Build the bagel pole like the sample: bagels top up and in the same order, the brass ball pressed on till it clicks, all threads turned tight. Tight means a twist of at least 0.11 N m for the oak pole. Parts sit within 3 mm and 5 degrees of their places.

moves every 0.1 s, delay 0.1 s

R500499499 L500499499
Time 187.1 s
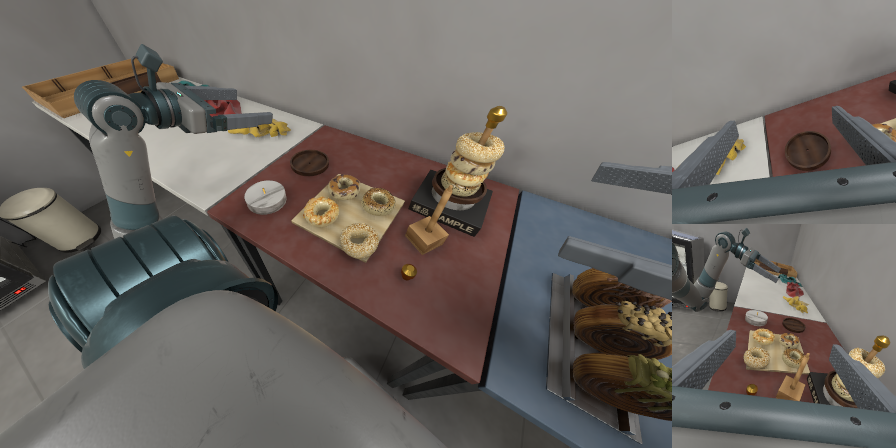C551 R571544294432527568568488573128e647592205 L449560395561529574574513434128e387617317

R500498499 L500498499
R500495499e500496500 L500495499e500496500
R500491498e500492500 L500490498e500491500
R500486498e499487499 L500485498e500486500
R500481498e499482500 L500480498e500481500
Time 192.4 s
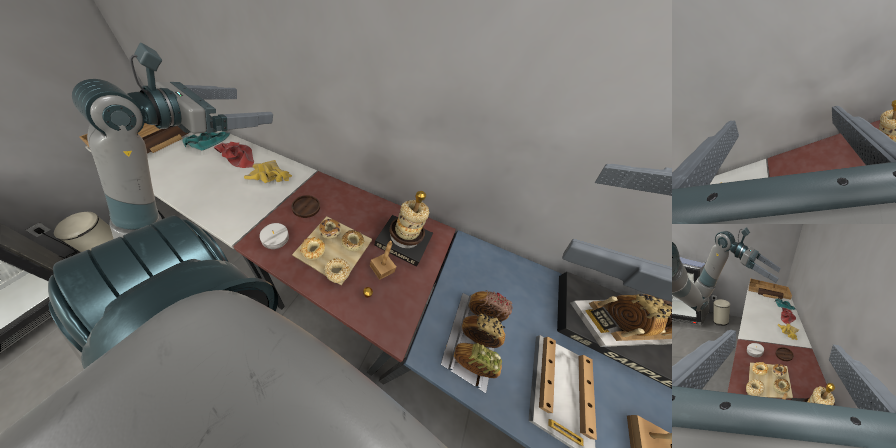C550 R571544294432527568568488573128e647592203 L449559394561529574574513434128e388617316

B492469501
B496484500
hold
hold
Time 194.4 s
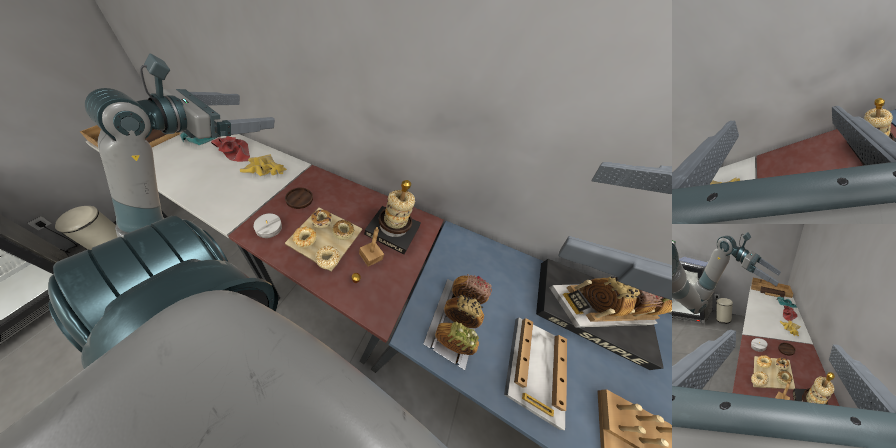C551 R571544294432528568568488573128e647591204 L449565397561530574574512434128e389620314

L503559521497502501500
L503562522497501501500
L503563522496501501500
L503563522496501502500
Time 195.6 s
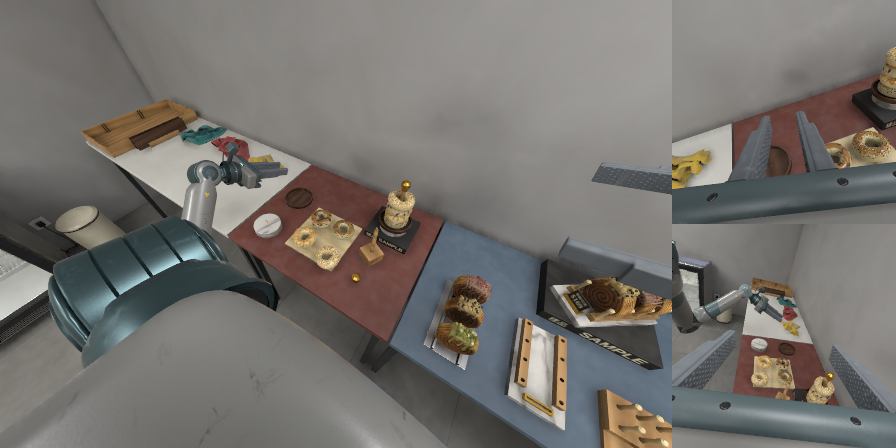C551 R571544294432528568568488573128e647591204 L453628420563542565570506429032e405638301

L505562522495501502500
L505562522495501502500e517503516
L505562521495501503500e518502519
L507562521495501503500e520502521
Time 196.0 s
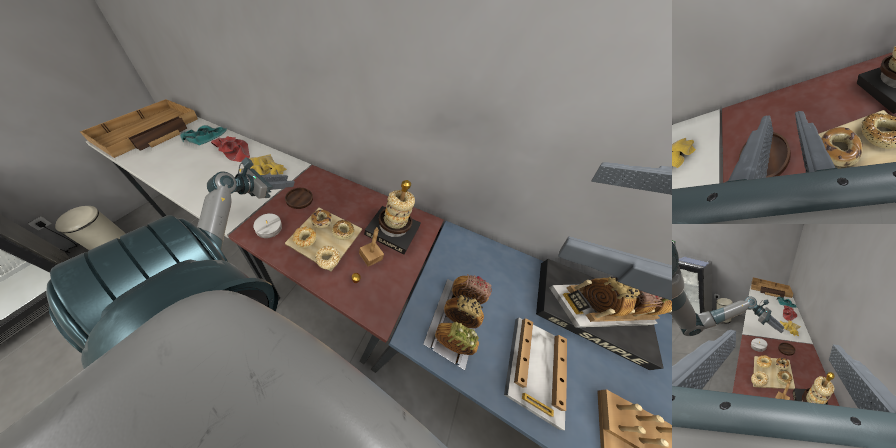C551 R570544294432528568568488573128e647591204 L455652429564547561568503427032e411640306

L508562521495501503500e520500524
L508559520496501502500e520499526
L509554518496501502500e521498526
L508543514497501502500
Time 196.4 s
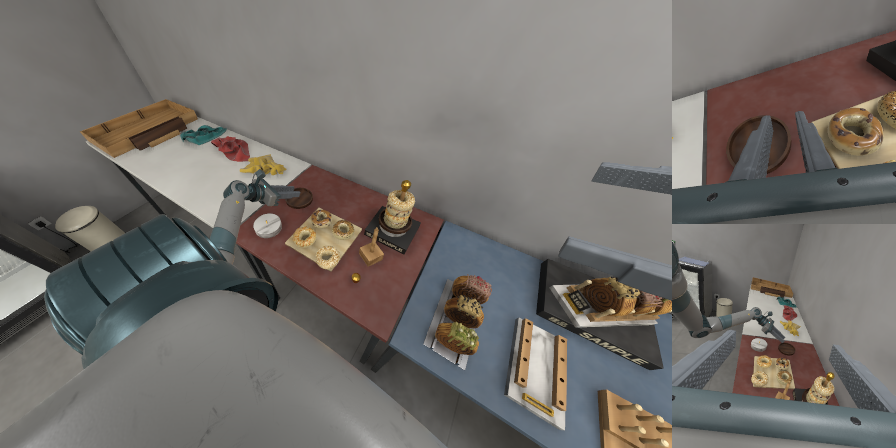C551 R570544294432528568568488573128e647591204 L457670435564551558567501425032e416640311

L507531510
L505517506499500502500
hold
hold
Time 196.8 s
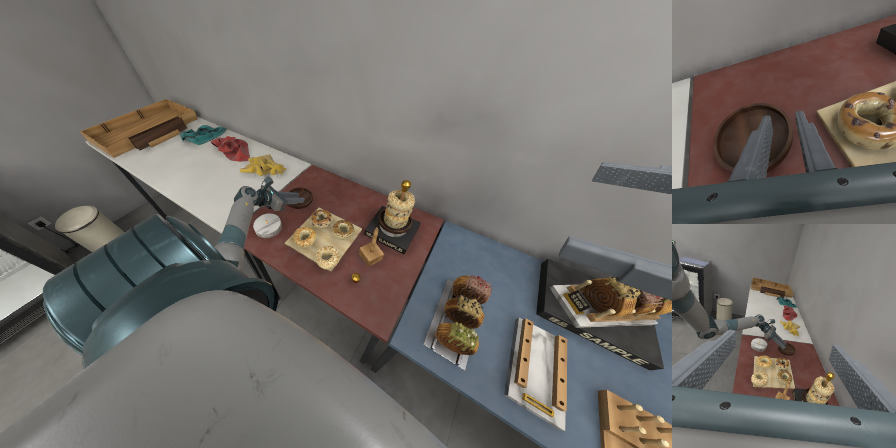C551 R570544294432528568568488573128e647591204 L460683440563554555566500425032e422639318

hold
hold
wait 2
L499498498
hold
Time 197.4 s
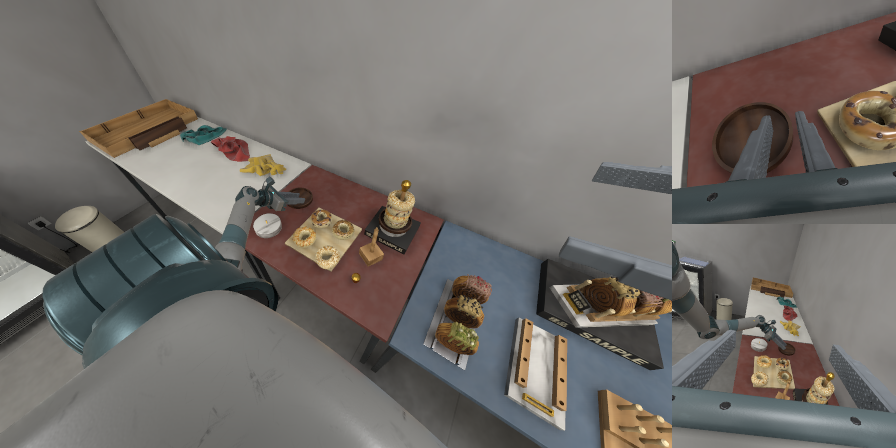C551 R570544294432528568568488573128e647591204 L460683440563555555566501425032e422639318

L499497498
hold
hold
hold
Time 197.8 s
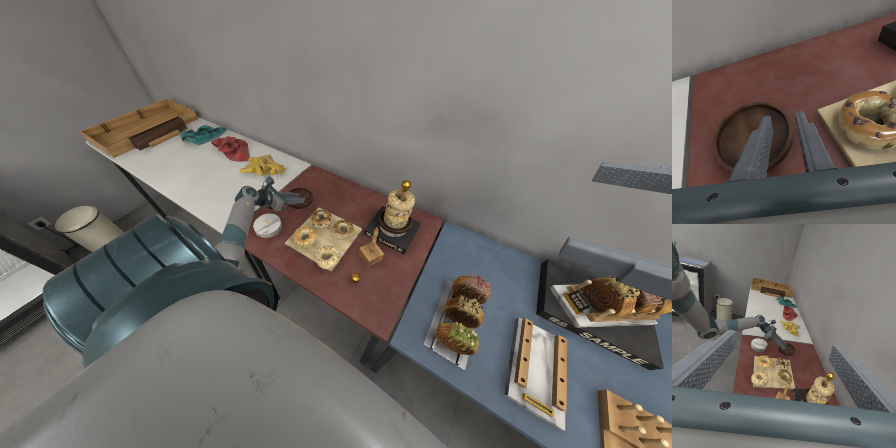C551 R570544294432528568568488573128e647591204 L460683440563555555566500425032e421639318

L507507501
L513515503500500499500
L517523505
L515525507
L512523507
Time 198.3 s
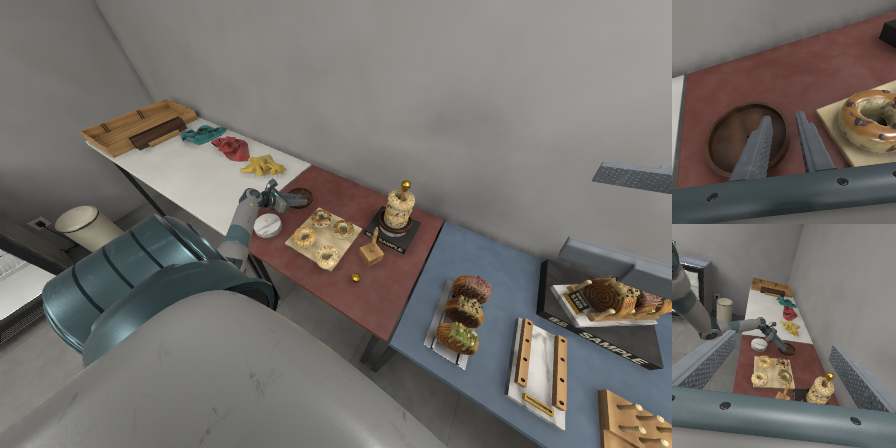C551 R570544294432528568568488573128e647591204 L463687441563554555566500425032e424639319

L509519506
L505511503
hold
hold
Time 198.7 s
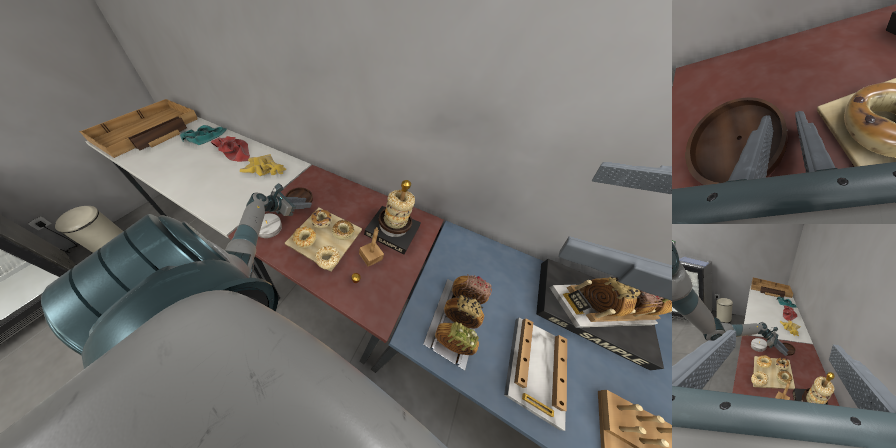C551 R570544294432528568568488573128e647591204 L466695443563554555566500425032e429638323

L499499499500499500468
L500499499
hold
hold
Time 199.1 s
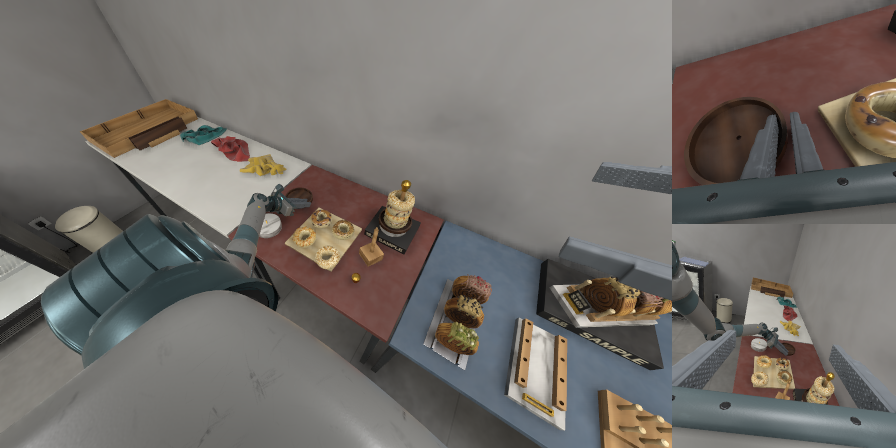C551 R570544294432528568568488573128e647591204 L466695444563554556566500425006e429638323

hold
hold
L499488499e500501499
L496476497500499500500e494502494
L485463491500497500500e484504482
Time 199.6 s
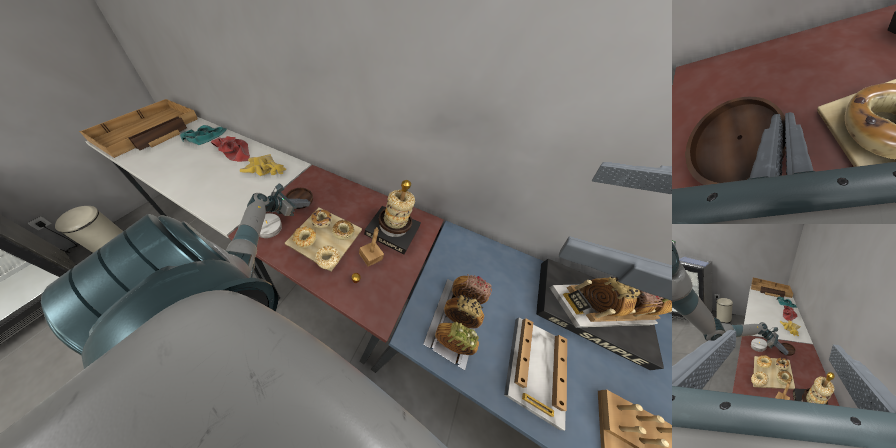C551 R570544294432528568568488573128e647591204 L466692443563554556567499426005e428639322

L472458482500495501500e474505471
L458462472501493500500e468507461
L449469466501492500500e467506456
L443479462501491499500e469505454
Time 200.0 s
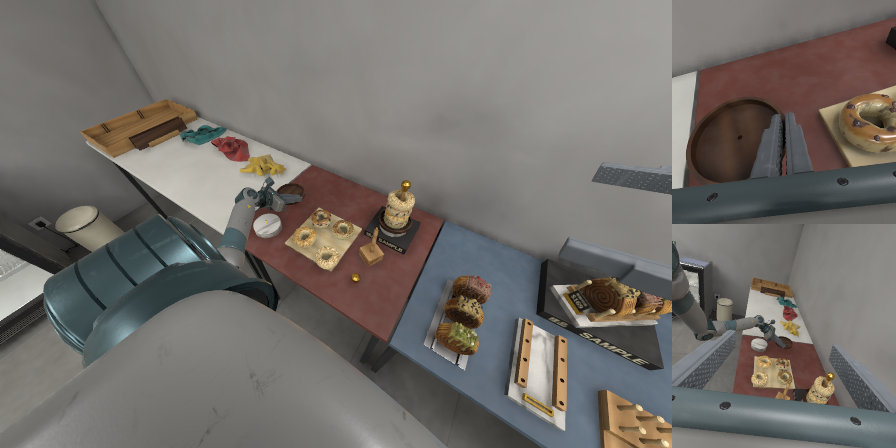C551 R570544294432528568568488573128e646591204 L456681437559555560571500430005e421640314

L441486462500491500500e471503454
L440492461500492500500e474502454
L440496461500492500500
L441499462500493500500
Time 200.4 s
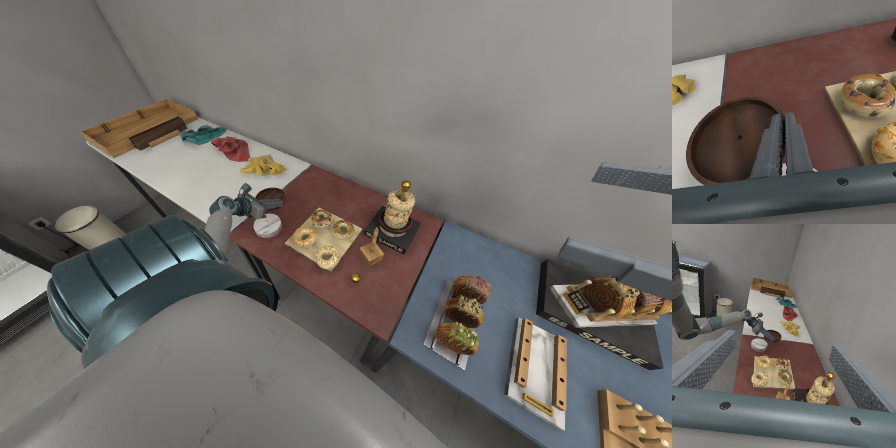C551 R570544294432528568568488573128e647591204 L437677425552555565578500437005e411642298

L445502464500493500500
L455503470501495500500
L467503477e493499479
L481502487500498500500
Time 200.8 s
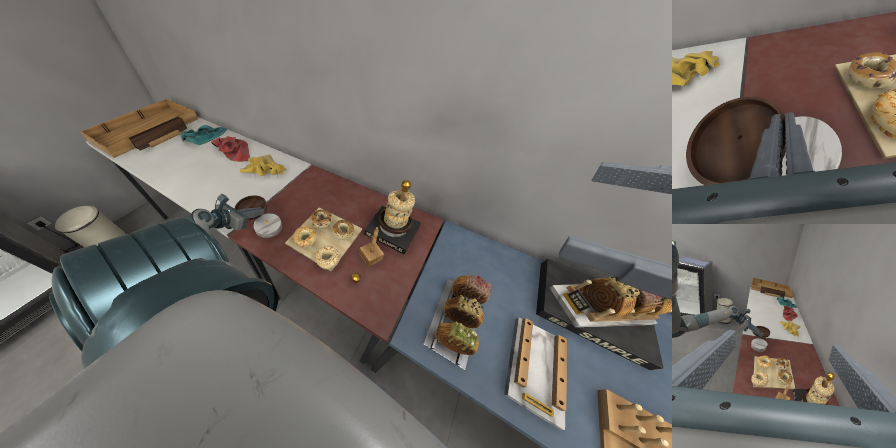C550 R571544294432528568568488573128e647591205 L419678414548555569582500443005e404641285

L491501494
hold
hold
hold
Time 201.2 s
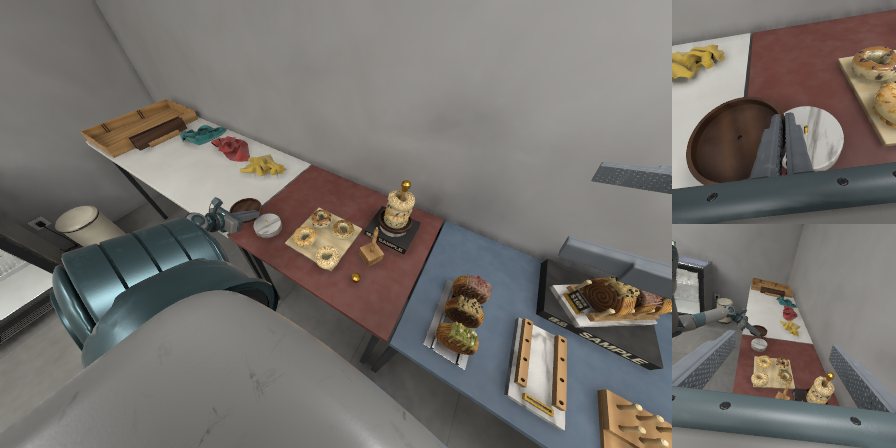C551 R571544294432528568568488573128e647591204 L416678412547555569583500444005e403641282

hold
L508499495501500501500
L518500491
L531502485501500501500
L539502482
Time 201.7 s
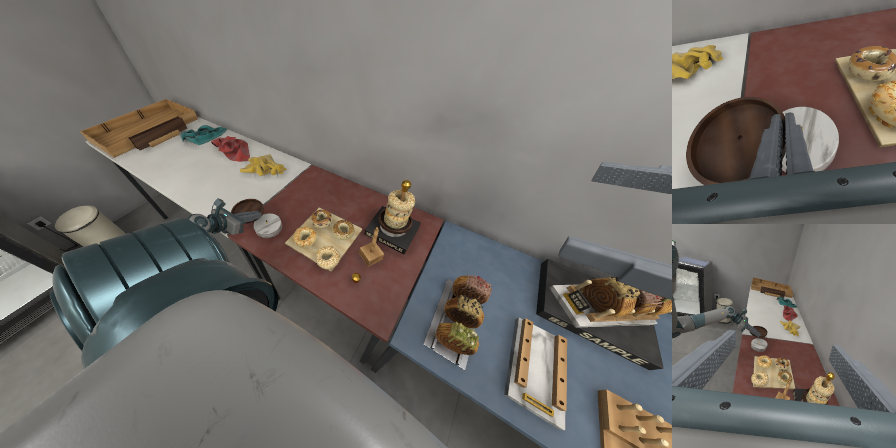C551 R571544294432528568568488573128e647591204 L421679410546555570583501445005e405642279

L542502480501501501500
L540502482e524512480
L532501485502501500500
L523501490
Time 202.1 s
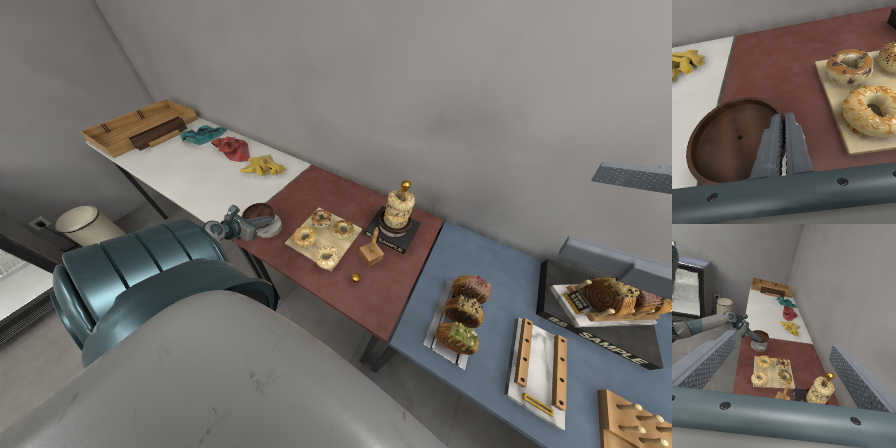C550 R571544294432528568568488573128e647591205 L432680404546555570583502444005e410645274

L515500493501500500500
L511500495
L506503496
L502506498
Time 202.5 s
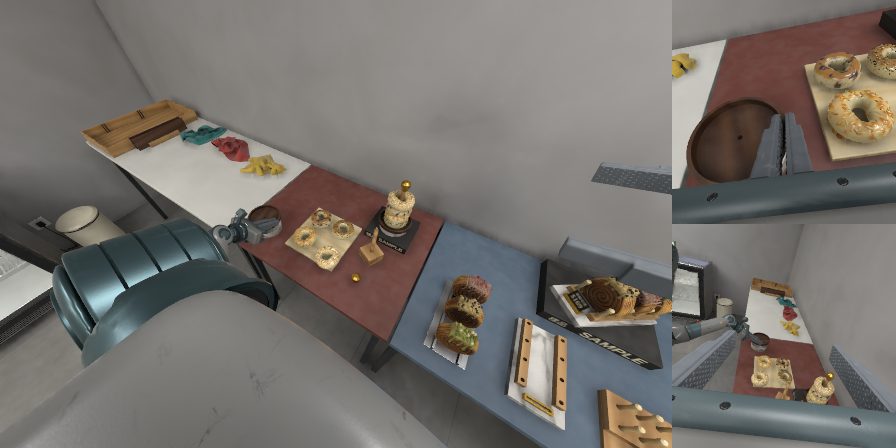C550 R571544294432528568568488573128e647591204 L438680402546554570583503444005e415647270

L500509499
L499510499
L499510499
L499510499
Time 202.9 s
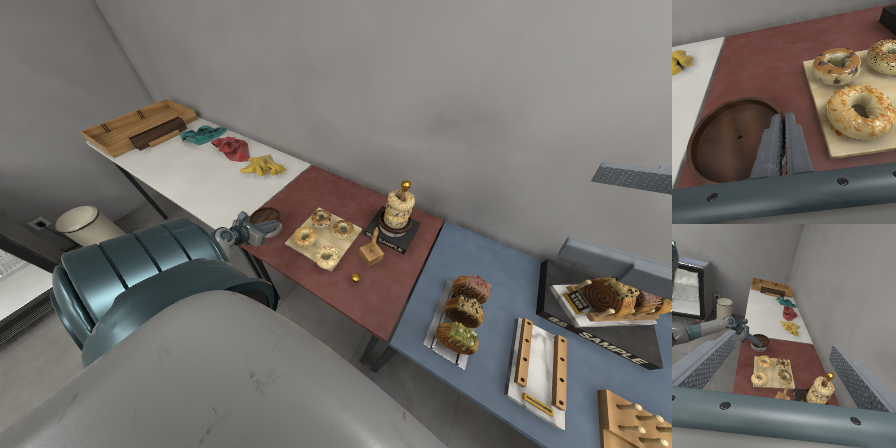C550 R571544294432528568568488573128e647591204 L438684402546554571583502444005e416648270

L500510499
L500509499
L500506499
hold
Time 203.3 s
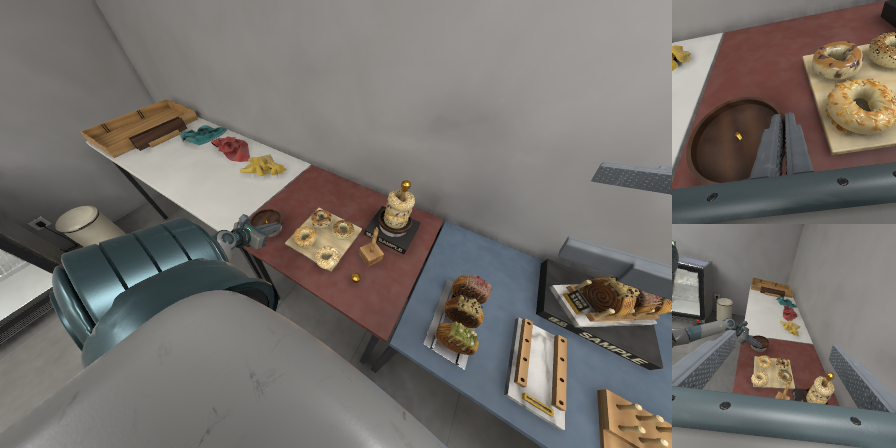C550 R571544294432528568568488573128e647591204 L438687402546554571583502444005e416648270

hold
hold
L499500499500500500518
hold
hold
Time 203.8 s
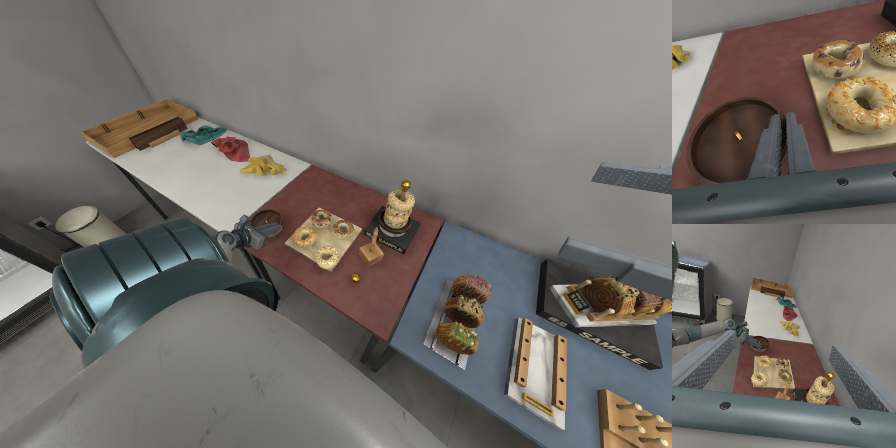C550 R571544294432527568568488573128e647591205 L438688402546554571583503444022e416648270

hold
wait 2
L500490500
L501481499499501500500
L503473493497503502500
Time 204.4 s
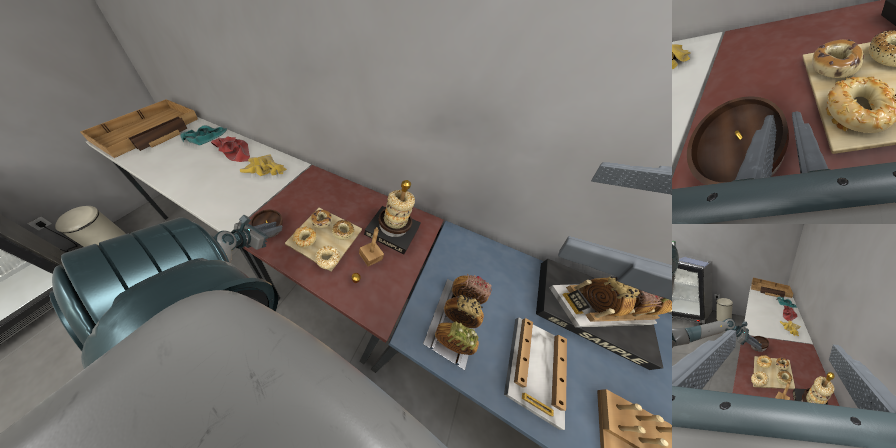C550 R571544294432528568568488573128e647591204 L438687402546554571583503444023e416648270

L508470486495507504500
L520467479492512506500e479491507
L534465476490515508500
L546464476488517509500
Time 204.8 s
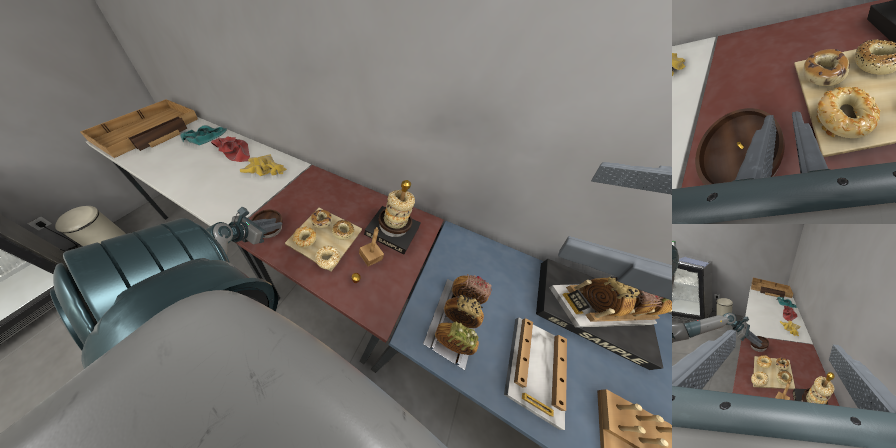C550 R571544294432527568568488573128e647591205 L441678398548559565579503439023e411646270

L553465476488518510500
L557467477489518511500
L559469478489518511520e492489553
L560470479490518512500e499489560
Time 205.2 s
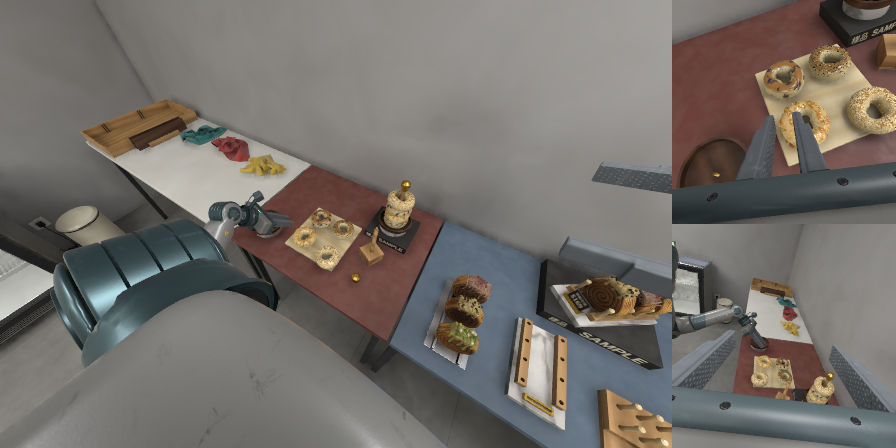C550 R571544294432527568568488573128e647591205 L458666391551572546565502424023e404642280

L560471479491518512500e506488567
L560472480491518513500e514487571
L560472481492518513500e520483575
L561473482493518513500e517471583
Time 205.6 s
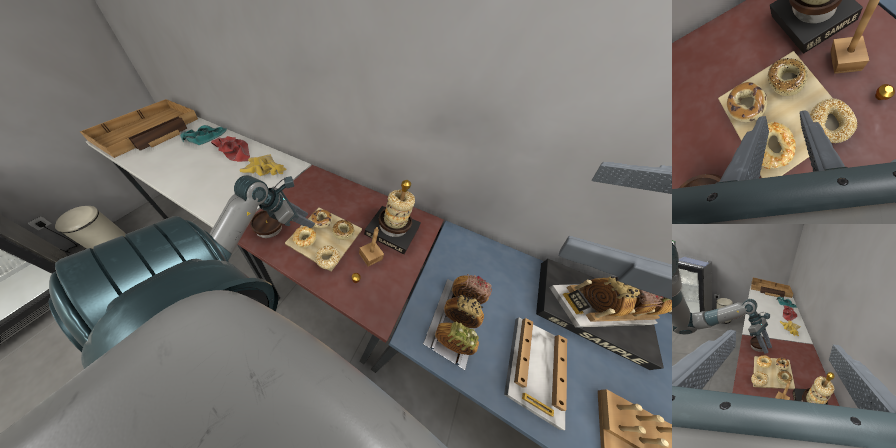C551 R571544294432528568568488573128e647591204 L480656383546585525546501411043e407637307

L561474483494518514500e514458589
L559476483494518514500e519452590
L557478484495517514500e539460580
L557480485495517514500e561474566
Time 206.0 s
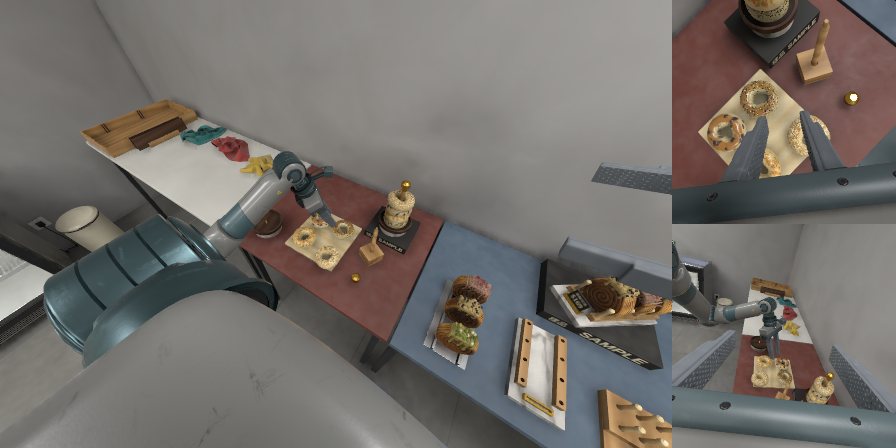C551 R570544294432528568568488573128e646591204 L499649378537592513530501404043e411627329

L559480485496518515500e575478557
L560482486497519515500e575471554
L558485487499519515500e570461552
L552492488500518515500e562459544
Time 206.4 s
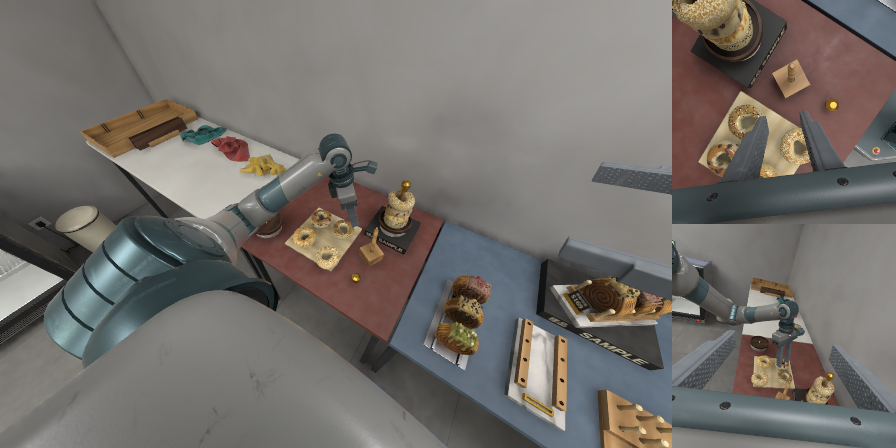C551 R570544294432528568568488573128e646591204 L518643373521598502509500400043e433618350

L544498491500516514500e556461535
L531506493500513511500e542468524
L519511496501510508500e526476516
L508510497501506504500e513486509
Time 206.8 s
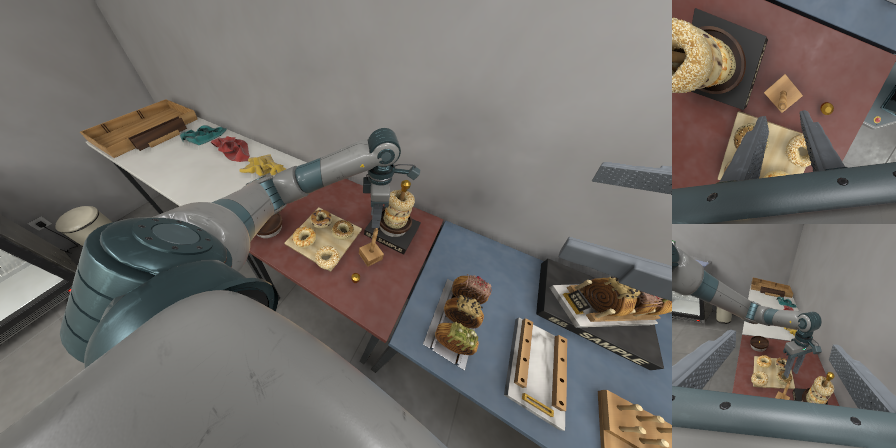C551 R570544294432528568568488573128e646591204 L534642370504600499490500401043e452605363

hold
L500501499500501500500
hold
hold
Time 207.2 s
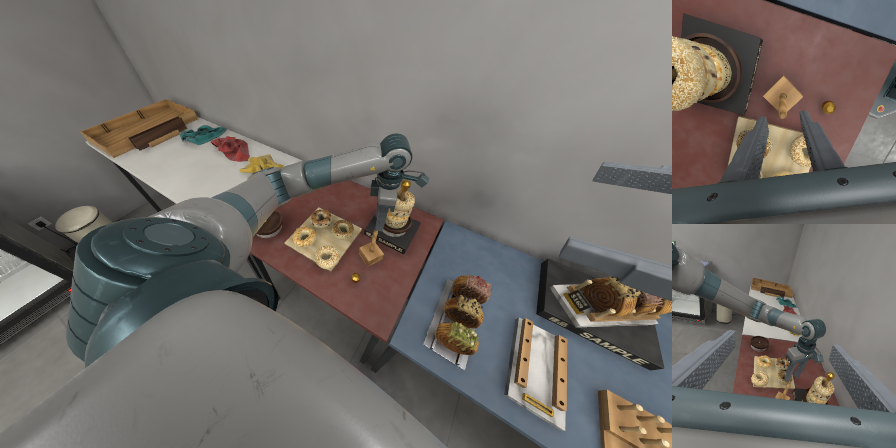C551 R570544294432527568568488573128e646591204 L536644369500600500485500401043e455601365

hold
L499509500e497497501
L498519501500500499500e493494503
L498531502e490491504
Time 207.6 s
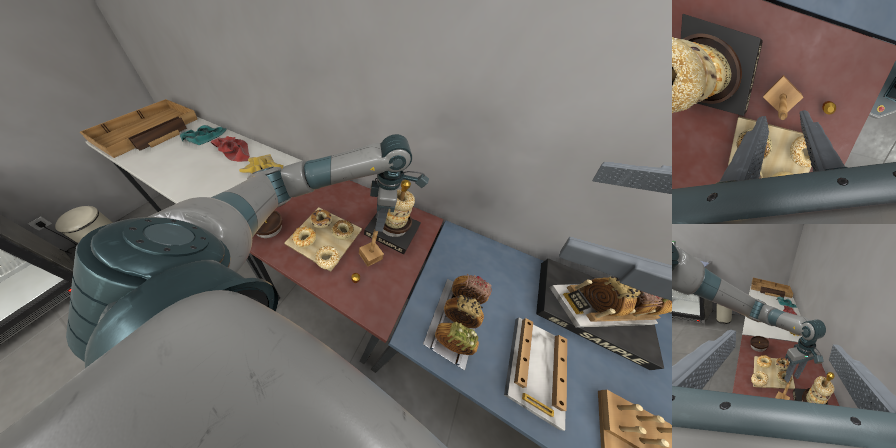C551 R570544294432527568568488573128e646591204 L536647370500600500484500401043e454600365

L498537502e492496502
L499537501
L499533499
L499526499
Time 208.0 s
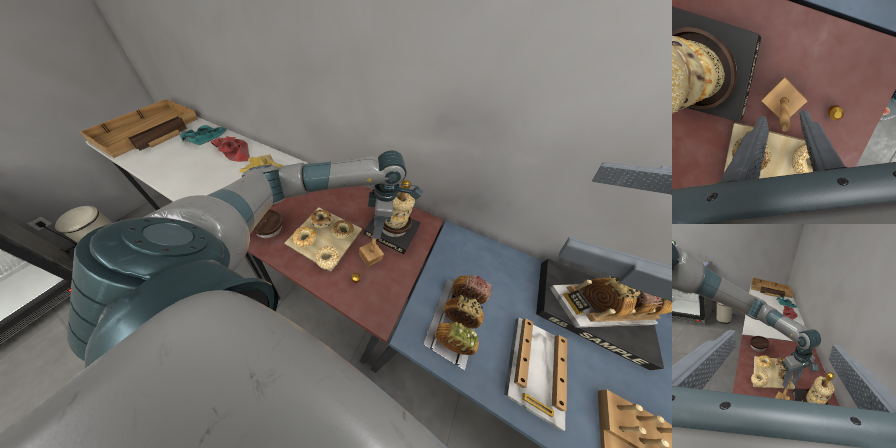C551 R570544294432528568568488573128e646591204 L536658370500600500485500401043e452599366

L499520499
L499512499
hold
hold
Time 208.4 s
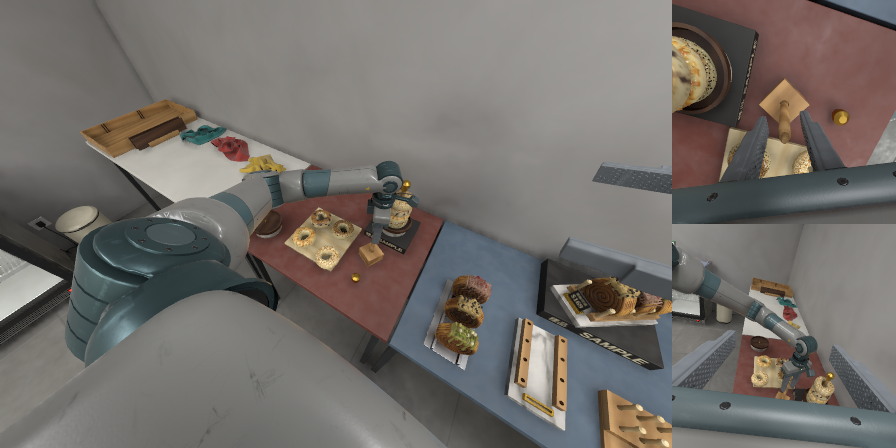C551 R570544294432527568568488573128e646591204 L536665370500600500485500401043e451602364

L500499499500500500460
L500499499500500500460
L500499499500500500460
L499499500
L499499500500500500465
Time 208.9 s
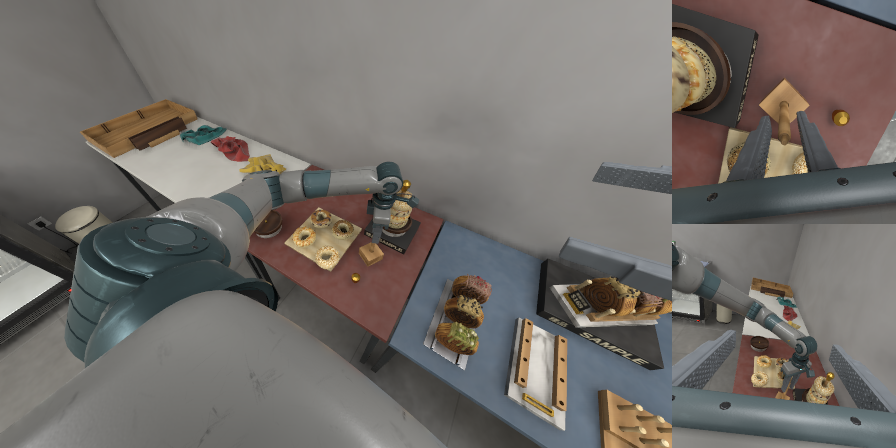C551 R570544294432527568568488573128e646591204 L536665370500600500485500401020e451602364

hold
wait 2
L499488499
L499476499
L499460499
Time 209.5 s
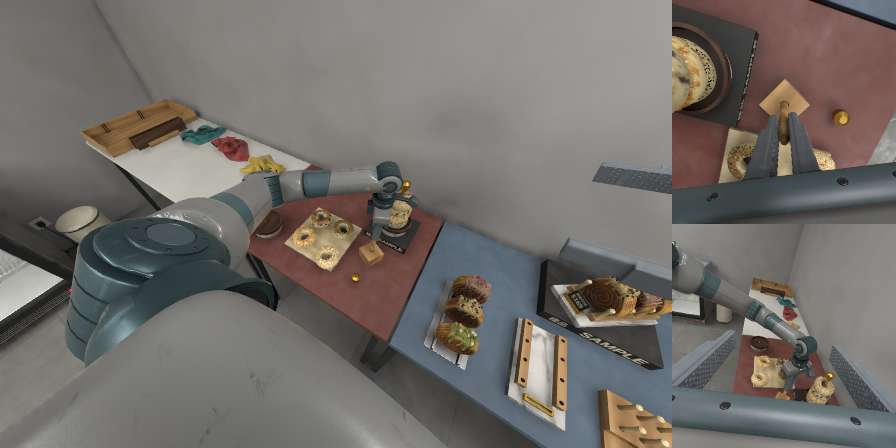C551 R570544294432527568568488573128e646591204 L536663370500600500485500401013e451601365

L497452499500498500500
L490452503500493500500e495471514
L479459506500486500500e484472512
L466469511500480500500e471475508
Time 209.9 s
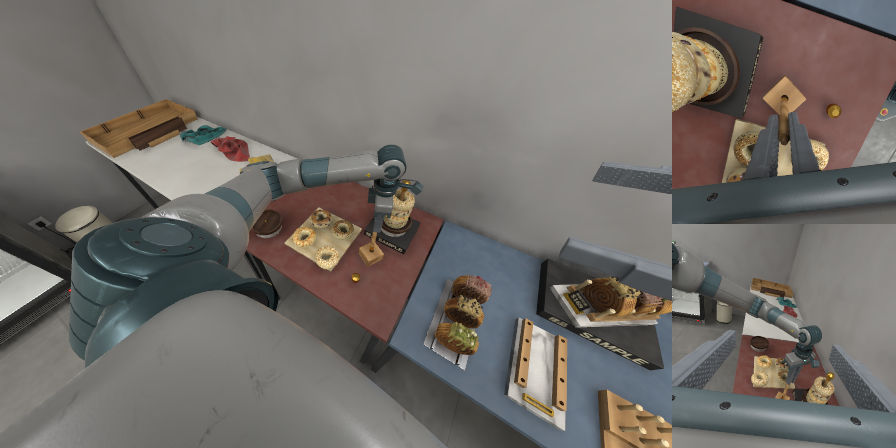C551 R570544294432527568568488573128e646591204 L534649371501600500489500401013e448593369

L456477513500477500500
L448484516500476500500
L444488518499476500500
L442491519499476500500
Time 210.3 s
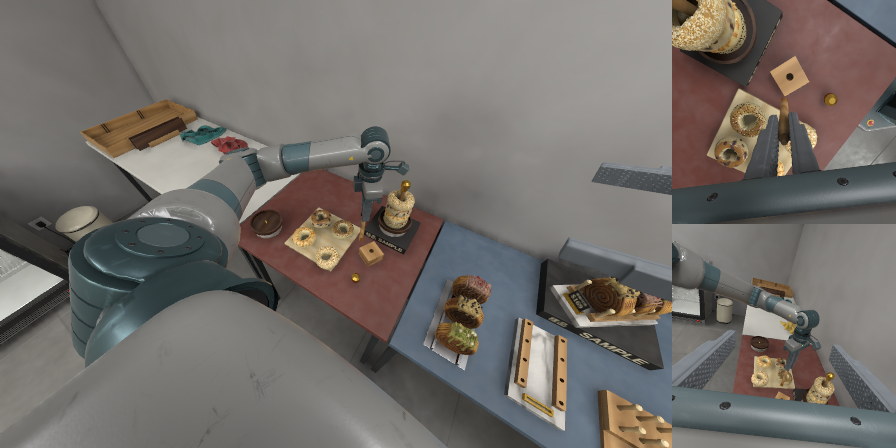C551 R570544294432527568568488573128e646591204 L522642375501600501512500401013e438589369

L440493520500475501500
L439496519500475501500
L439497519500475501500
L438499520500476500500
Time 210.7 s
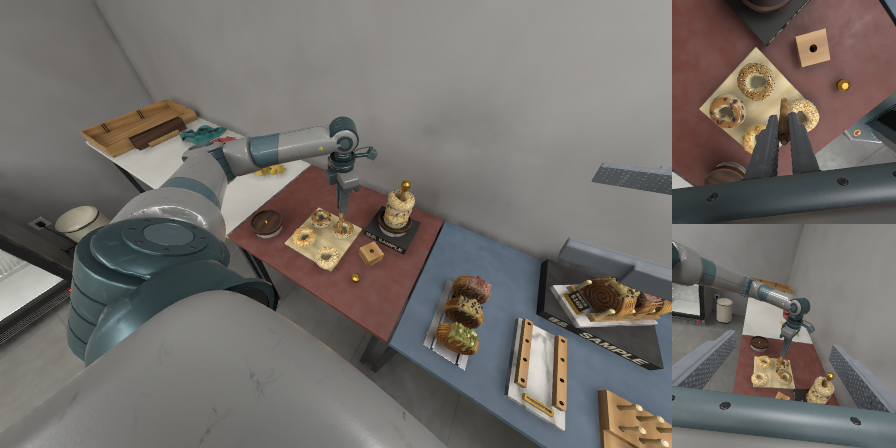C551 R570544294432527568568488573128e646591204 L500640383500600500543500410013e415581364

L437500520500476500500
L436501521500476500500
L436502521500475501500
L437503521501475501500
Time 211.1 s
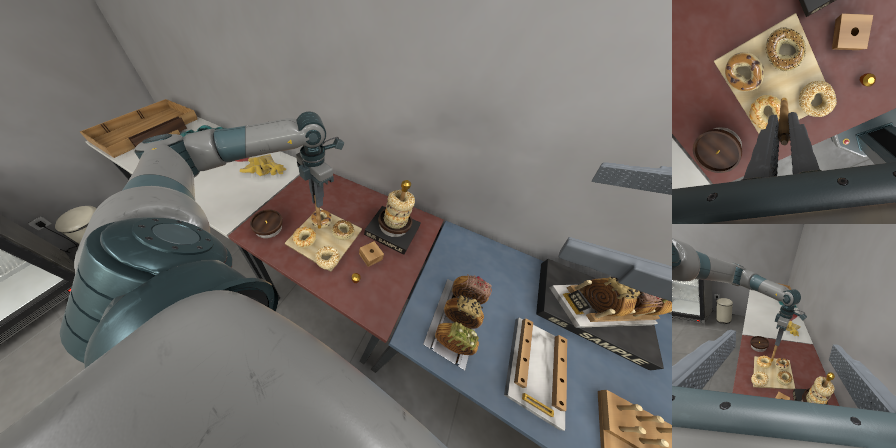C551 R570544294432528568568488573128e647591204 L479640390501600500567499425013e398572358

L437504520501475501500
L437505520501476500500
L437507520500476500500
L437508520500476500500
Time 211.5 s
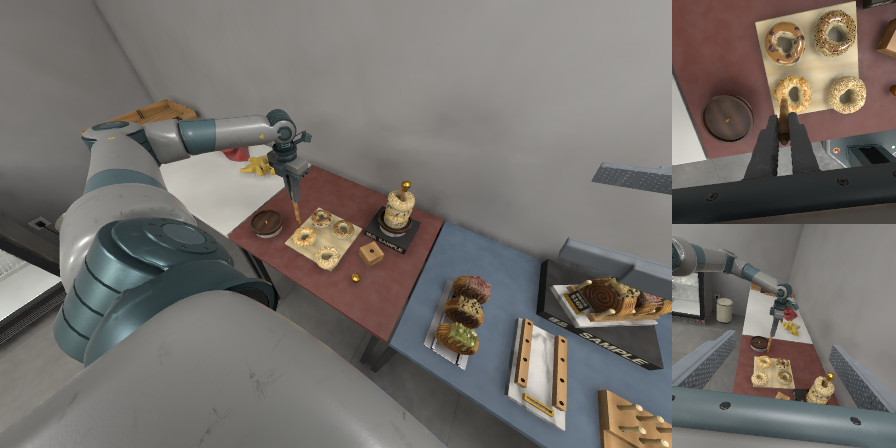C551 R570544294432528568568488573128e647591204 L461642397500600500583500445013e388563352

L438510520500476500500
L441513519501477500500
L446515517501478501500
L458514513501482501500
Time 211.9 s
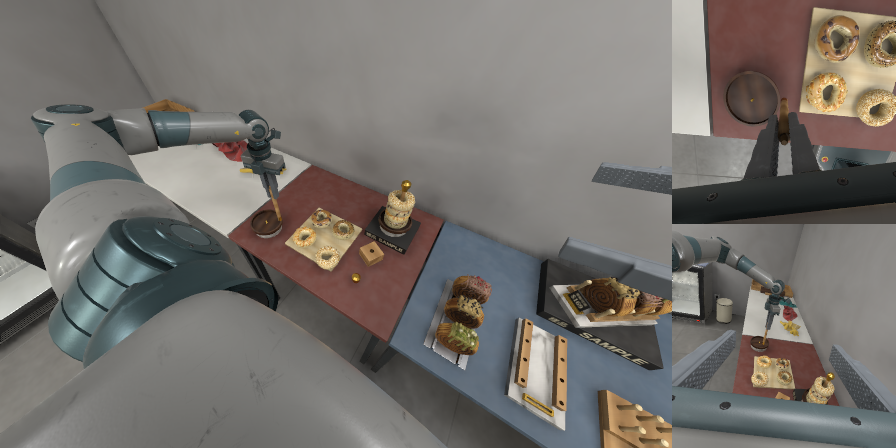C551 R570544294432528568568488573128e647591204 L438646405501600500596499473013e380552346

L470513509501486501500
L483508504
hold
L498500499500499500500
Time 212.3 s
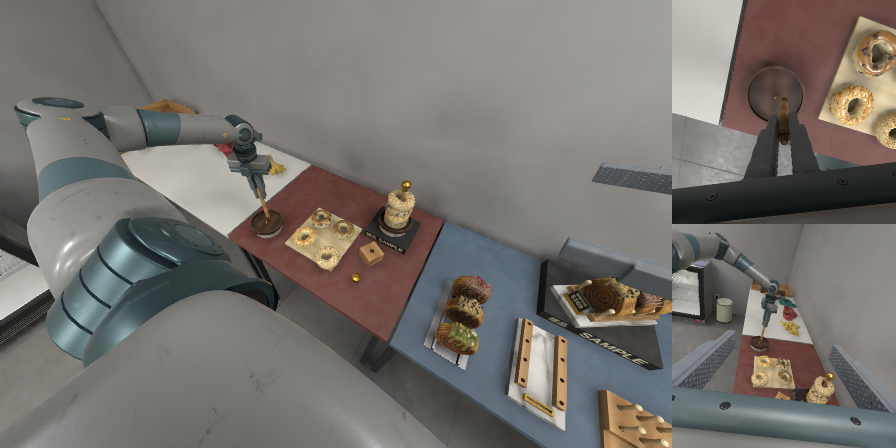C551 R571544294432528568568488573128e647591204 L428651408500600500599500488013e379550345

hold
hold
L500498499
L499499499
L498500500
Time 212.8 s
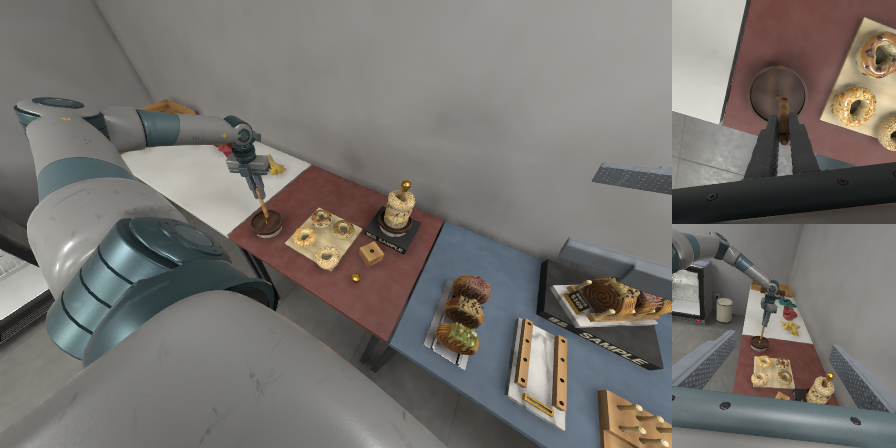C551 R571544294432528568568488573128e647591204 L427651408500600500599500489013e379550345

L496501500
L495501501
L495501501
L495501501
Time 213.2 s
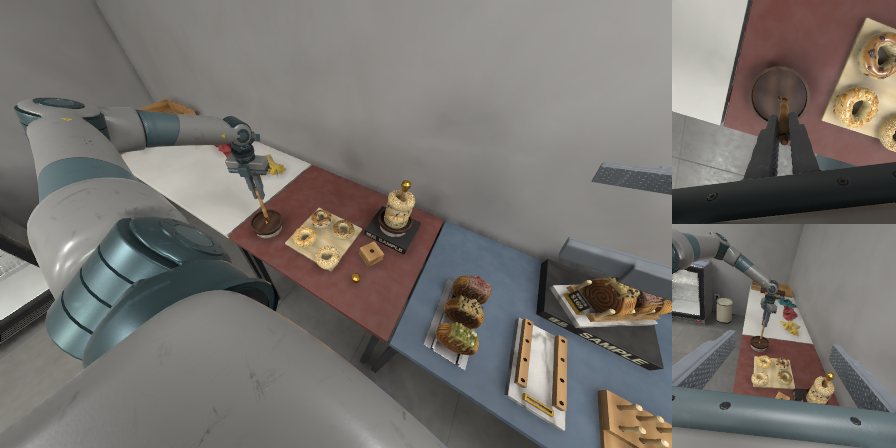C551 R570544294432528568568488573128e647591204 L426652409500600500599500489013e379551345

L495502501
L495502501
L496502501
L497503500
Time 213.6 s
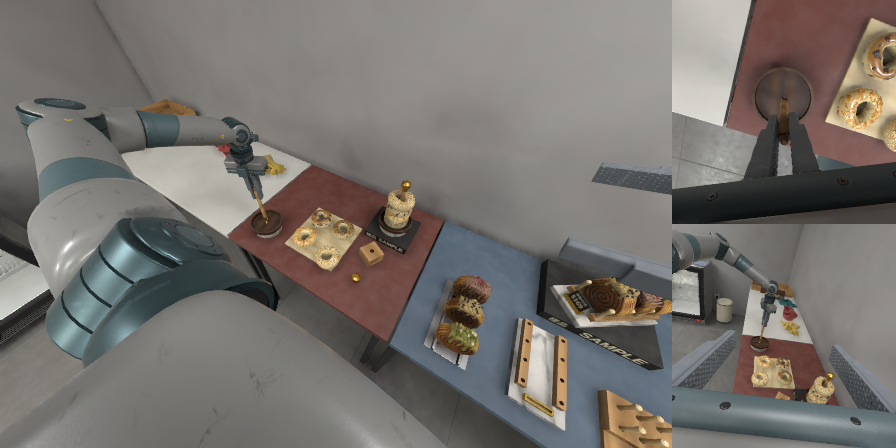C551 R570544294432528568568488573128e647591204 L424653410500600500599500489013e380551345

L499504499
L500505498
L501506499
L500506499
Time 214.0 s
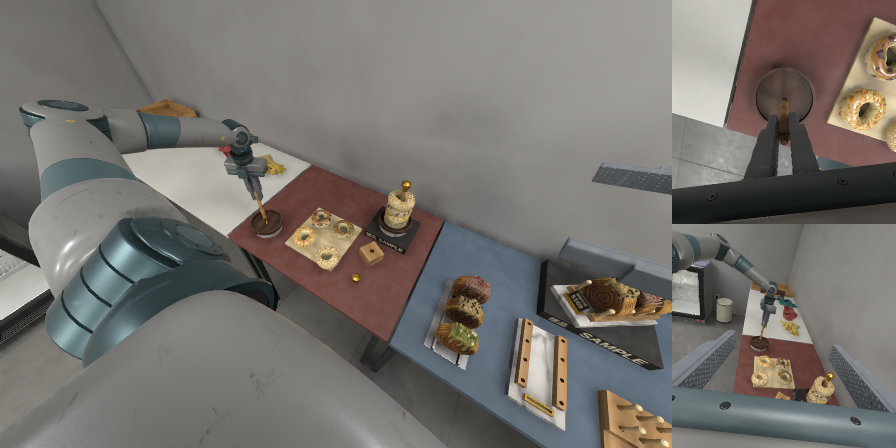C551 R570544294432528568568488573128e647591204 L424655410500600500599500489013e380552346

L500506499
L500505498
L500504498
L500498498
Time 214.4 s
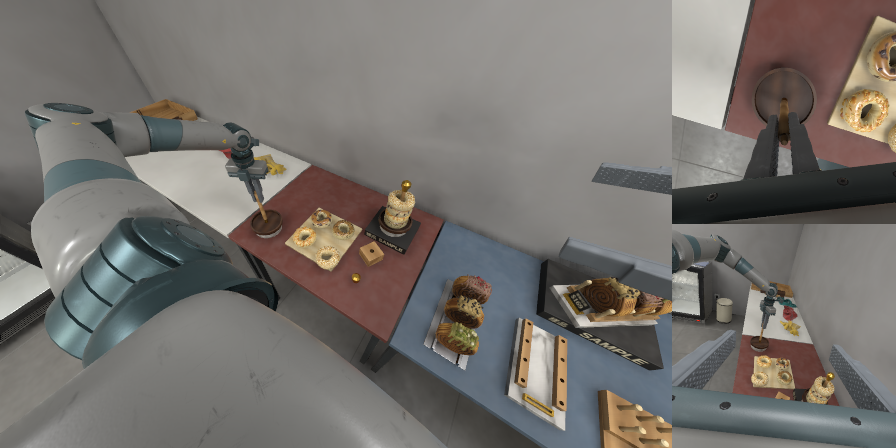C551 R570544294432528568568488573128e647591204 L424657410500600500599500489013e380553346

L500498499
hold
hold
hold
hold
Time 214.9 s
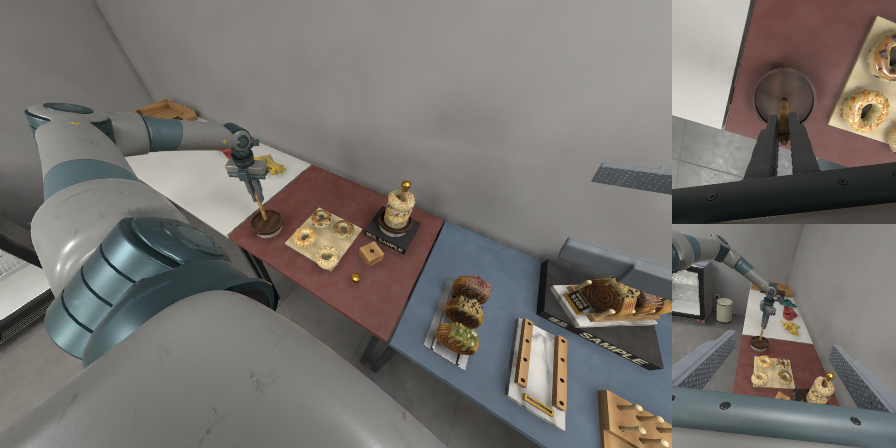C551 R570544294432528568568488573128e647591204 L424657410500600500599500489013e380553346

L500498499500503500500
L500498499500521500500
L500498499500542500500
L500498499500558500500
L500498499500565500500
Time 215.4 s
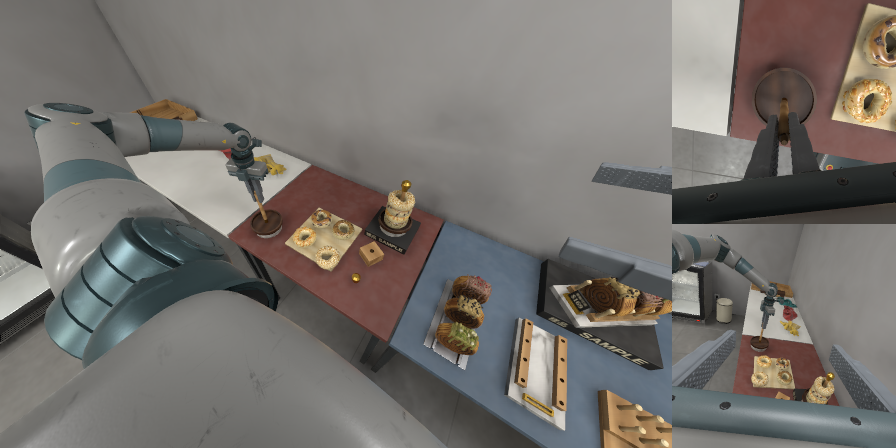C551 R570544294432528568568488573128e647591204 L424657410500600500595500469013e380553346

L499499499500567500500
L499499499501567500500
L499499499501567500500
L499499500501567500500
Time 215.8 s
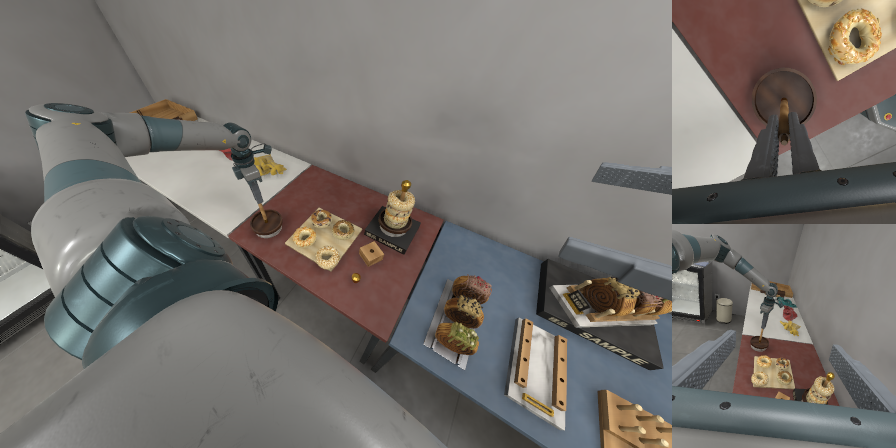C551 R570544294432528568568488573128e647591204 L424657410501600500548499412013e380553346

L499499500501567500500
L499499500501567500500
L499499500501567500500
L499499501502567500500
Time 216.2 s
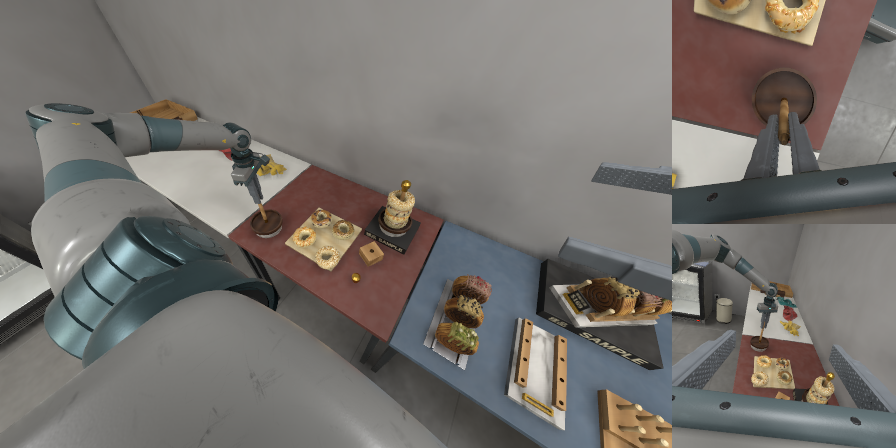C551 R570544294432528568568488573128e647591204 L424657410501600499463499407013e380553346

L499499501502567500500
L499499501502567500500
L499500502502567500500
L500500502502567500500
